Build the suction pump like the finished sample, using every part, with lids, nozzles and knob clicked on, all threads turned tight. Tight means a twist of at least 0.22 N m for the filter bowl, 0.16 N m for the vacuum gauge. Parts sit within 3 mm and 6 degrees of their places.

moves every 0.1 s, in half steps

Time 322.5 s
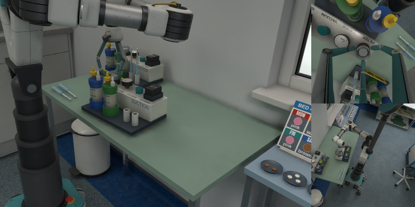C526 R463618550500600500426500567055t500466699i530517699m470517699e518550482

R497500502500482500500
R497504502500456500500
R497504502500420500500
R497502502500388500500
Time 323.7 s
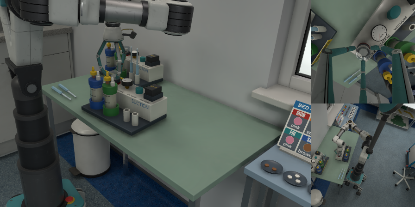C526 R463619551500600500454500411056t500465699i530517699m470517699e519545483

R497496502500344500500
R496496501500344500500e504482495
R497496500500344500500
R497496500500346500500
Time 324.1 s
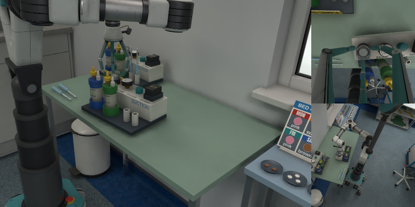C526 R463618551500600500534500406056t500465699i530517699m470517699e519543483

R497496500500346500500
R497498500500346500500
R498498501500346500500
R498498501500346500500e503488493
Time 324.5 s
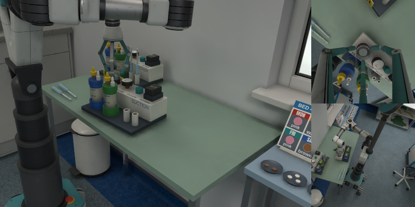C526 R463618551500600500592500461056t500465699i530517699m470517699e519541483

R498498501500346500500
R497498500500346500500
R496498501500344500500
R496498501500344500500
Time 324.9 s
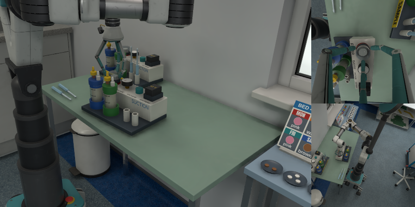C526 R463618551500600500592500540056t500465699i530517699m470517699e519540483

R497498502500344500500e503488493
R498498501498346501500
R498498501498346501500
R497498500500346500500
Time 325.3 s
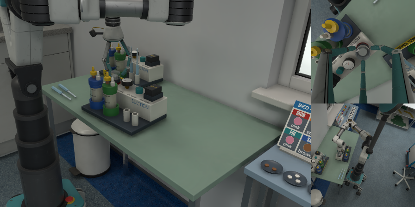C526 R463618551500600500533500594056t500465699i530517699m470517699e519538483

R497498500500356500500
R497498500500374500500
R497498500500408500500
R496500501500446500500
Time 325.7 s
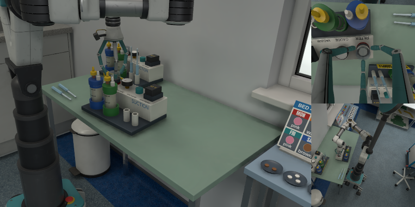C526 R463618551500600500470500595056t500465699i530517699m470517699e519538483

hold
hold
hold
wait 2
Rt500504500i496498500m503498500
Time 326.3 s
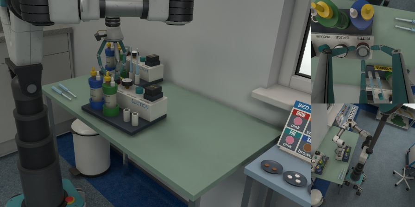C526 R462618551500600500464500593056t500465699i530517699m470517699e519538483

hold
Ri496498500m503498500
Rt500504500i496498500m503498500
Ri496498500m503498500
Rt500499500i496497500m499500500
Rt500503499i495497498m505497499
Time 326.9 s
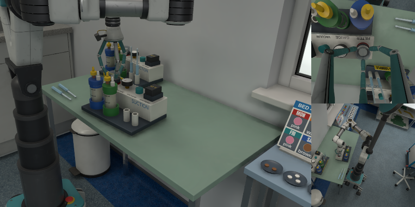C526 R462618551500600500464500593046t500470699i524514700m474515699e519538483

Rt500510498i487492496m513492497
R498498501t500517496i480488493m521488494
Ri479488493
Rm520489494
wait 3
R498498501500516500500
R498498501500542500500e501496494
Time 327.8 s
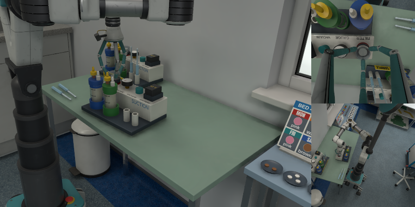C526 R463618551500600500467500594043t500472699i524513699m476514699e519538483

R498498501500578500500
R497498500499612498500
R497498500499636498500
R497498500499648498500i478490493
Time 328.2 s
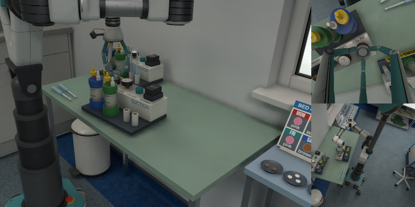C526 R463618551500600500514500599043t500472699i524513699m476515699e519538484

R497498500500652500500
R497498500500654500500e501506492
R497498500500654500500
R497498500500654500500
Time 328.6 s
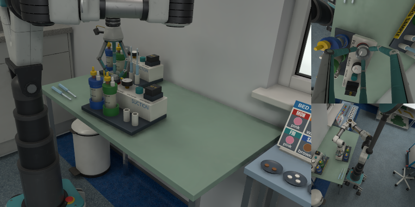C526 R463618551500600500587500550043t500472699i524513699m476515699e519539483

R496498501500654500500
R496498501500656500500
R496498501499656498500
R496498501499656498500
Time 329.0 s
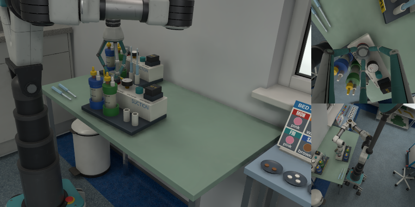C526 R463618551500600500596500470043t500472699i524514699m476515699e519541483

R496498501499654498500e503506493
R497498500500654500500
R497498500502654499500
R496498501502654499500
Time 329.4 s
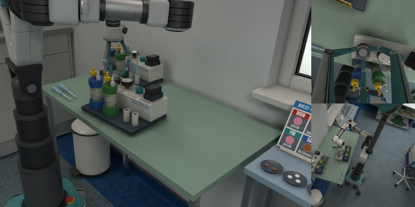C526 R463619551500600500544500410043t500472699i524514699m476515699e519542483

R496498501500654500500
R496498501500656500500
R496498501500656500500i478490493m519488493e499508496
R496498501499656498500
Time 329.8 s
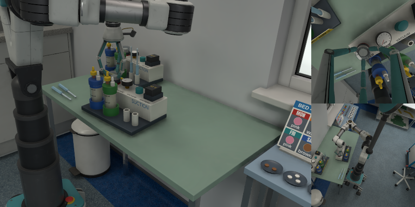C526 R463619551500600500464500407043t500472699i524514699m476515699e519545483

R496498501499654498500
R497498502500654500500
R497498502500654500500
R497498502500656500500
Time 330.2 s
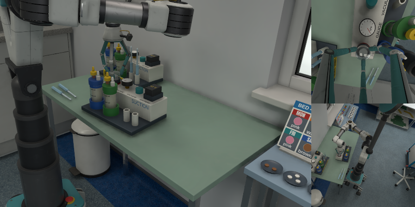C526 R463619551500600500407500462043t500472699i524514699m476515699e519546483

R497498502500656500500
R497498502500654500500e500512493
R497498502500644500500
R497498502500626500500
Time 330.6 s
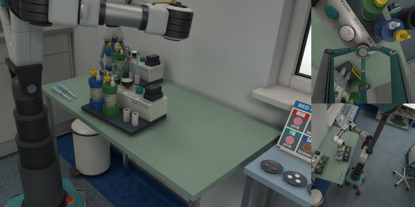C526 R463619551500600500405500532043t500472699i524514699m476514699e518549482

R497498502500592500500
R497496502500556500500i477491493
hold
hold
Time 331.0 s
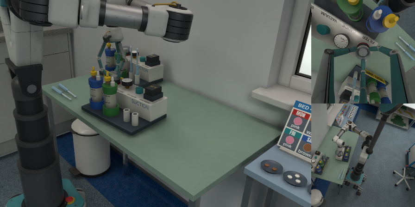C526 R463619551500600500425500566043t500472699i524514699m476514699e518550482

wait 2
Rt501514497i479491494m519489494
Rt500507499i490496498m509495498
Rt500499500i500500501m499500500
Ri501501500m499501500
Rt500499500i501501500m499501500
R497498500t500499500i501501499m499501500
Rt500497500i502502500m497502500
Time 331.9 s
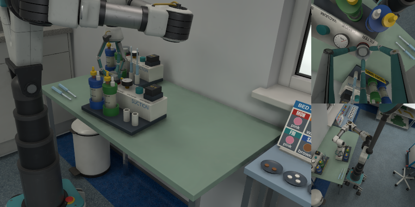C526 R462619551499600500426500567048t500469699i526515699m474515699e518550482

hold
Ri503502500
Rt500499500m499501500
Ri502501500m499501500
Rt500499500
hold
R498498501499482498500
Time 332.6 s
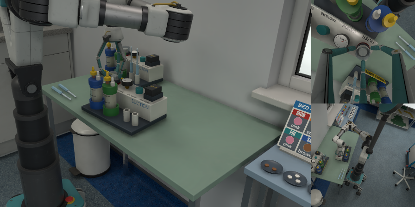C526 R462619551499600500426500567056t500466699i530517700m470518699e518550482

R498498501499456498500
R498498501500420500500
R496498501500388500500
R497498500500364500500
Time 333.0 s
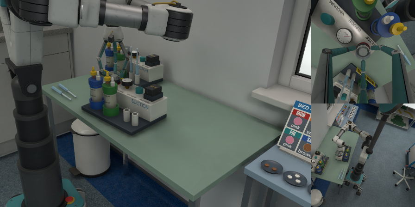C526 R463619551500600500412500547056t500466699i530517700m470518699e518549482

R497498500500352500500e504480495
R497498500500348500500
R496498501500346500500
R496498501500346500500
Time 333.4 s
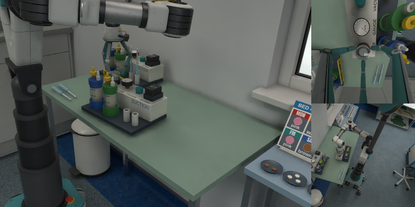C526 R463619551500600500407500463056t500466699i530517700m470518699e519546483

R498498501500346500500
R498498501500346500500
R498498501500346500500e504484492
R497498500501346502500
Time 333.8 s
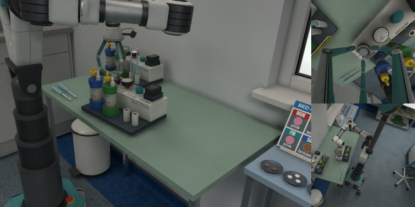C526 R463619551500600499464500407056t500466699i530517700m470518699e519545483

R496498501501346502500
R497498500500344500500
R497498500500344500500
R497498500500344500500e500488497
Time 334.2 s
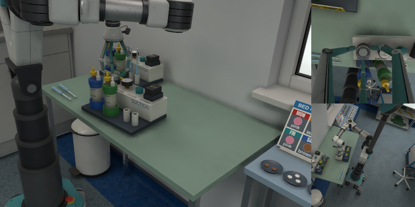C526 R463619551500600500544500410056t500466699i530517700m470518699e519543483

R496498501500346500500
R496498501500346500500
R498498501500346500500
R498498501500346500500e503488493
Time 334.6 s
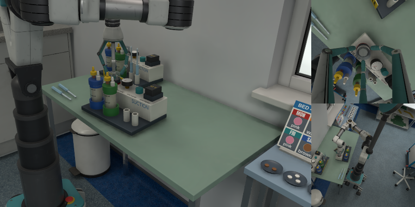C526 R462619551500600500596500471056t500466699i530517700m470518699e519541483

R498498501500346500500
R497498500500346500500
R497500500500346500500
R497500500500344500500
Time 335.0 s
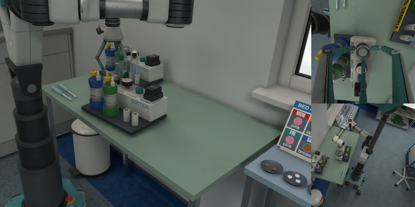C526 R463619551500600500587500550056t500466699i530517700m470518699e519539483

R498498501500344500500e501490494
R498498501500344500500
R497498502500346500500
R496498501500358500500
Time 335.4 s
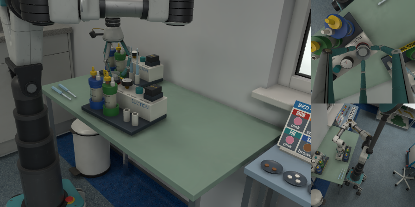C526 R463619551500600500522500597056t500466699i530517700m470518699e519538483

R496498501500376500500
R497498500500408500500
R497498500500444500500
hold
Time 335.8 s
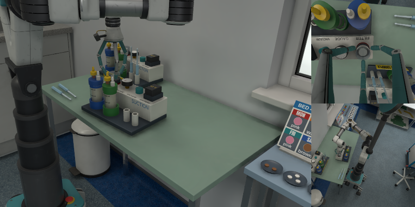C526 R463619551500600500467500594056t500466699i530517700m470518699e519538483

hold
hold
hold
Ri499499500
Rt500504500i496497500m504497500
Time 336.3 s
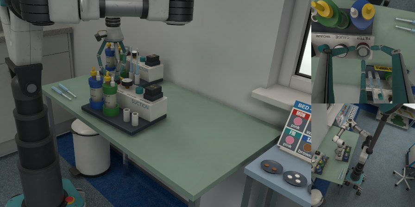C526 R463619551500600500463500593055t500466699i529517700m470518699e519538483

hold
Rt500504500i495497500
Rt500504500i495498500m504498500
Rt500504501i499500500
Rt500501500i498499499m501499500
Rt500506498i489494497m509495498
Rt500513496i481489494m517490495
Rt500516495i477487492m521488493
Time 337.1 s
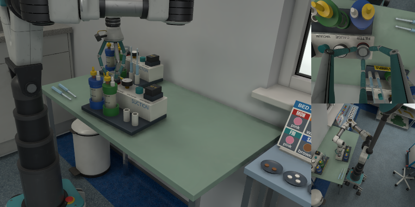C526 R463619551500600500463500593043t500472698i524514699m476514699e519538483

Ri478487493
Rt500515496i478488493
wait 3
R497498502499518498500
R497498502499544498500e502496499
R497498502499580498500
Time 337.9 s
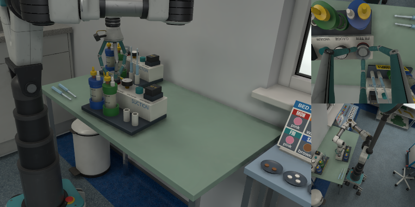C526 R463619551500600500474500597043t500472698i524513699m476514699e519538483

R498498501500612500500
R497498500500636500500
R497498500500648500500
R496498501500652500500e499508496
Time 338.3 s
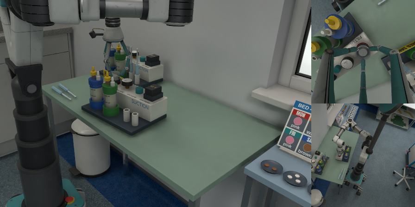C526 R463619551500600500533500595043t500472698i524513699m476514699e519538483

R496498501500654500500
R496498501500654500500
R496498501500656500500
R497498500500656500500
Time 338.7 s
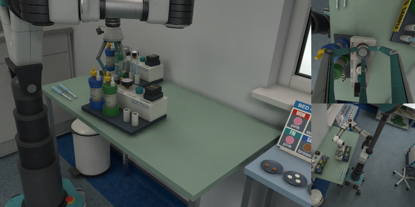C526 R463619551500600500595500531043t500472698i524514699m476514699e519540483

R496498501500656500500e499508496
R496498501500654500500
R496498501500654500500
R497498502500654500500i477489493
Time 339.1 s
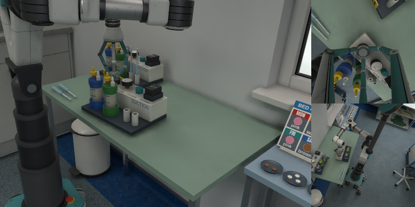C526 R463619551500600500588500452043t500473698i524514699m476515699e519541483

R498498501500656500500
R497498500500656500500e500510493
R496498501500656500500
R496498501500654500500
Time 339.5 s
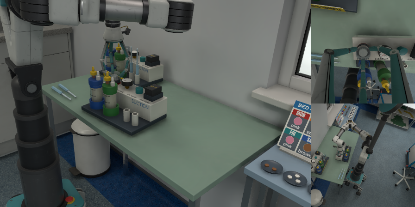C526 R463619551500600500524500403043t500473698i524514699m476514699e519543483

R496498501500654500500
R496498501500654500500e499508496
R496498501500656500500
R496498501500656500500
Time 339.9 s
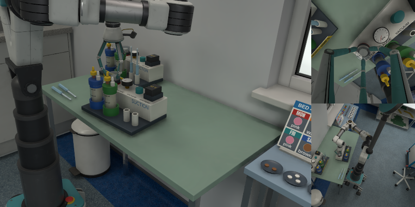C526 R463619551500600500446500416043t500472698i524514699m476514699e519545483

R496498501500656500500
R497498502500654500500
R497498502500654500500
R497498502499654498500
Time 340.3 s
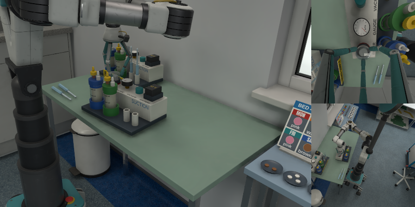C526 R463619551500600500402500482043t500472698i524514699m476514699e519547482

R497498502499656498500e499514496
R497498502499644498500
R497498502500626500500
R497498500500592500500
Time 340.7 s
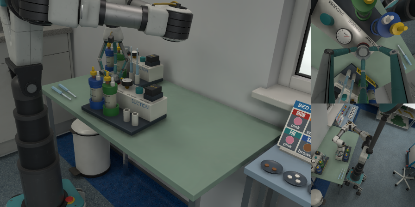C526 R463619551500600500416500554043t500472698i524514699m476514699e518550483

R497498500500556500500
hold
hold
hold
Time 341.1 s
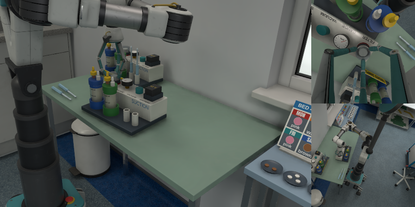C526 R463619551500600500426500567043t500472698i524514699m476514699e518551482

hold
Rt500514497i479490494m520490494
Rt500506499i490495498m510495498
Rt500499500i500500501m500500501
Ri501500500m499500500
Rt500499500i501501500m499501500
Rt500498500i501501499m499501499
Rt500497500i502502500m498502500
Rt500497500i503501500m497501500
Ri503502500m497501500
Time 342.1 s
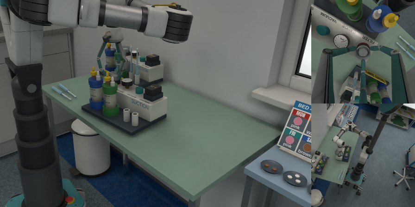C526 R463619550500600500426500567053t500467699i528516700m472516699e518551482

Rm498501500
Rt500499501
Ri501500500
Rt500499500
R497498502502482499500t500499500
R497498502502456499500
R498498501500420500500
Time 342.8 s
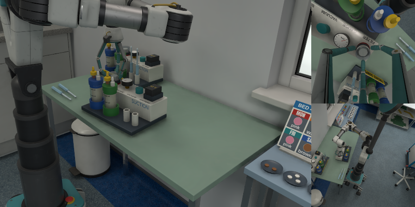C526 R463619551500600500421500562056t500465699i530517699m470517699e518550482

R497498500500388500500e504484495
R497498500500366500500
R497498500500354500500
R496498501500350500500
